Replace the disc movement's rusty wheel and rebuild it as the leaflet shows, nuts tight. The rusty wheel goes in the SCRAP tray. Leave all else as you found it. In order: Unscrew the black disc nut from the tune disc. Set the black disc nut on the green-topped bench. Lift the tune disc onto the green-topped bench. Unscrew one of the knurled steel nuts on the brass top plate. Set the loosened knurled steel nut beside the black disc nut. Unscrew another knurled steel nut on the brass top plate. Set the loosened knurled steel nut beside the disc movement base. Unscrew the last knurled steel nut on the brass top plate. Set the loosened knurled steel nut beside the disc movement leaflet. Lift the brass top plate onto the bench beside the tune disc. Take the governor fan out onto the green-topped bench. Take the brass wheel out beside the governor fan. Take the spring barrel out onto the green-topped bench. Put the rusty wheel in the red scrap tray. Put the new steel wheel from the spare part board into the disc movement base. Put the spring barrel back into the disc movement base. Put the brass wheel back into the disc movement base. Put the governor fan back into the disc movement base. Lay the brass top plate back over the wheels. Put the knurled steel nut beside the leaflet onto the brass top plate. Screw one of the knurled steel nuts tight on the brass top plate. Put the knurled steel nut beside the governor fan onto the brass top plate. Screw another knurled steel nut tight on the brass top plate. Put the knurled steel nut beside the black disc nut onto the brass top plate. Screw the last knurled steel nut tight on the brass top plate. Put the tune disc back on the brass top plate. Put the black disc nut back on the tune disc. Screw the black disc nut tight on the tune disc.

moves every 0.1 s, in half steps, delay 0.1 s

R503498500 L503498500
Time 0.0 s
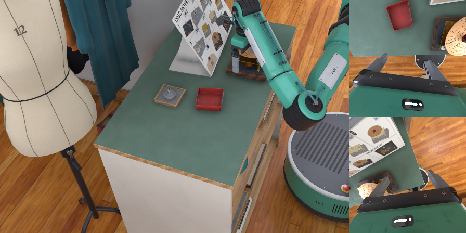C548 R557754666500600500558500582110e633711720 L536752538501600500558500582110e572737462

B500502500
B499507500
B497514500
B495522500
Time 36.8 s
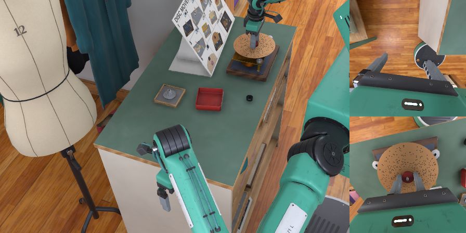C548 R553780599500600500460500408033e645715616 L478752406501600500557500582110e515737331

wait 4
R501484499
R501470499
R501456499e499478496
R500446494
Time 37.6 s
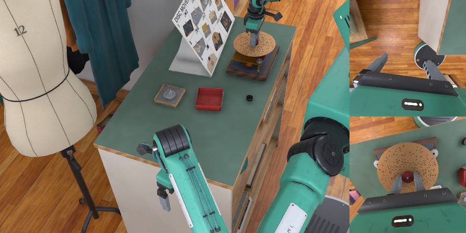C548 R553778599500600500460500408033e645714616 L478752406501600500557500582110e515737331

R492438474
R482442450
R474468425
R468496408
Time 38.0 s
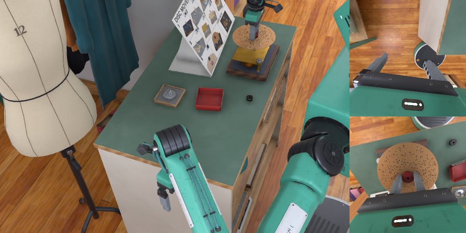C548 R551765593500600500460500408033e642708615 L478752406501600500557500582110e515737331

R465512402e428480490
R465520402e421480485
R467522404e419486484
R468522402e415490480
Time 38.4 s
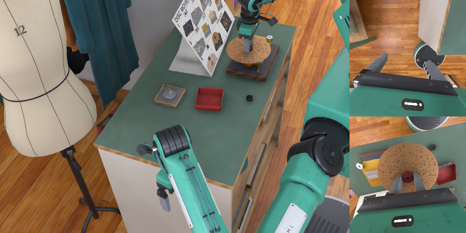C548 R543767572500600500460500408033e627703612 L478752406501600500557500582110e515737331

R467520404e414492475
R467520404e411494470
R467522404e408496464
R465522405e408498458
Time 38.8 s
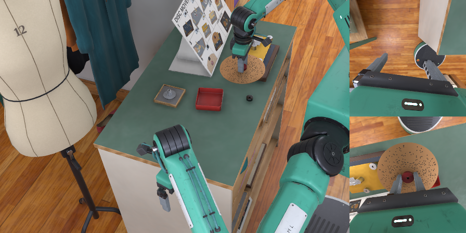C548 R535772550501600500460500408033e608701607 L478752406501600500557500582110e515737331

R465520402
R467520404
R467522406
R467524406
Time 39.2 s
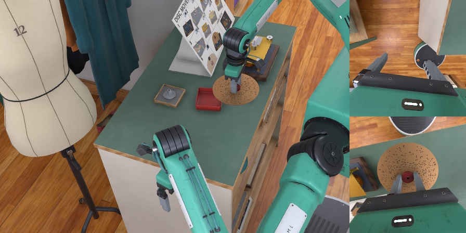C548 R527777529501600500460500408033e588701597 L478752406501600500557500582110e515737331

R471536414
R475548423501500501500
R482562445e444530452
R487572462e456536464
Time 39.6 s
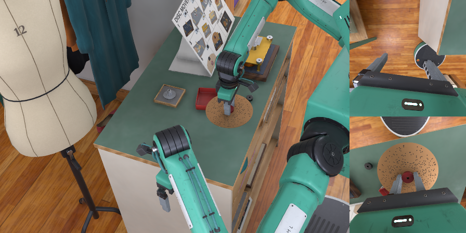C548 R520786510501600500460501408033e570705584 L477752406501600500557500582110e515737331

R494570480e470538479
R500556494499500501500
R503536500
R504520501
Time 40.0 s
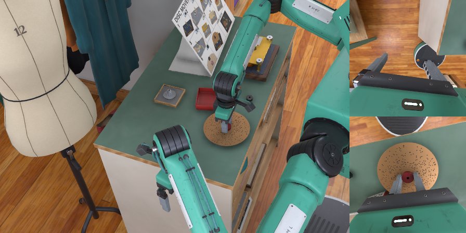C548 R518801504500600500460500408033e563712578 L477752406501600500557500582110e515737331

R503508500
hold
R503500500
hold
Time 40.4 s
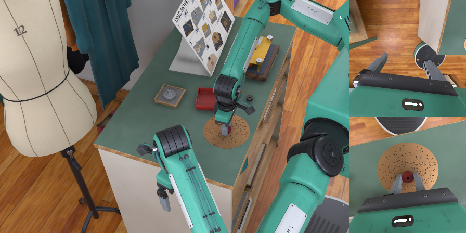C548 R518804504500600500460500408033e563714578 L478752406501600500557500582110e515737331

R503500500500500500513
hold
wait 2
R504496501
R504486501
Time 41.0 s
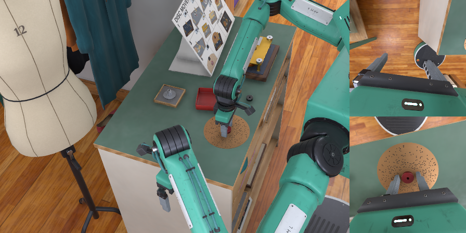C548 R518804504500600500460500408046e563714578 L478752406501600500557500582110e515737331

R503470503500502500500
R507446510500510500500
R514430523500522500500
R524430544500538500500
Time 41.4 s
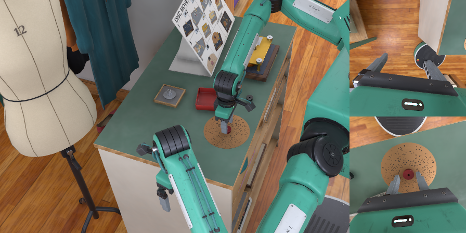C548 R518797505500600500457500410046e565710579 L477752406501600500557500582110e515737331

R535442564500550500500
R543454578500558500500
R549466584501560499487e576466551
R549472587501560499500
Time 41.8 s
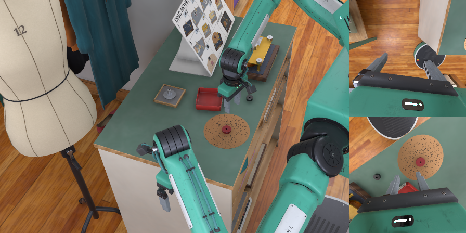C548 R525784518500600500428499431046e578701590 L478752406501600500557500582110e515737331

R548474588501558499500
R549474589500560500500
R549474589500560500500
R549474587501558499500e592486533
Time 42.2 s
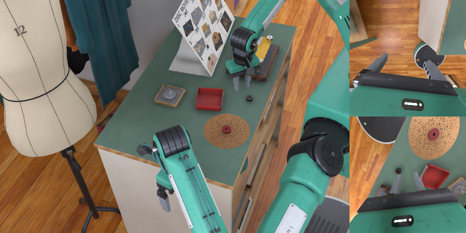C548 R535779537500600500405499470033e599696601 L478752406501600500557500582110e515737331

R548474585501560499500e592488527
R548474585501560499500e592496525
R548476588501560499500e592502522
R546482587500556500500e588508517
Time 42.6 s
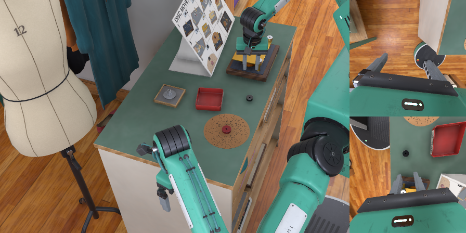C548 R545773557500600500401500516033e620695608 L478752406501600500557500582110e515737331

R545492582500552500500
R536516565501538499500
R525534543501522499500
R511534520501510499500
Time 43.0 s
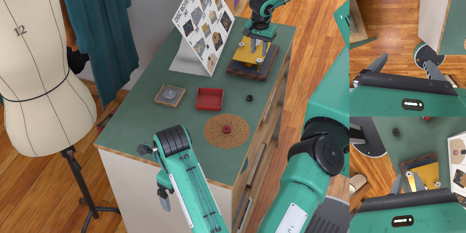C548 R554772574500600500414500551033e638698612 L478752406501600500557500582110e515737331

R504524504
R501510499
R503502500
hold
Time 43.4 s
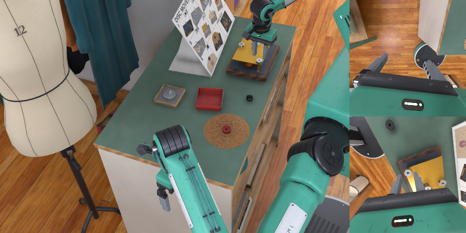C548 R556778576501600500417500555033e639701613 L478752406501600500557500582110e515737331

hold
hold
R503512500
R501528501
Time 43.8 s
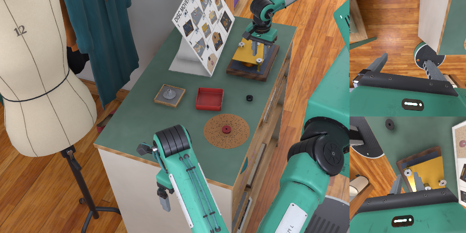C548 R556778577500600500417500555033e639701613 L478752406501600500557500582110e515737331

R503532503
R503528500
R503516500
R503504500
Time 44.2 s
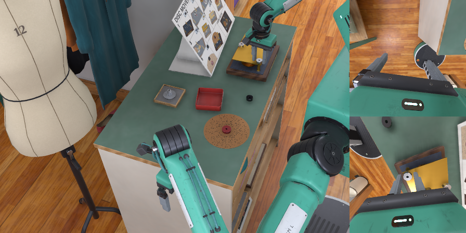C548 R556785577501600500417500555033e637704614 L478752406501600500557500582110e515737331

hold
R503498500499500501467
hold
hold
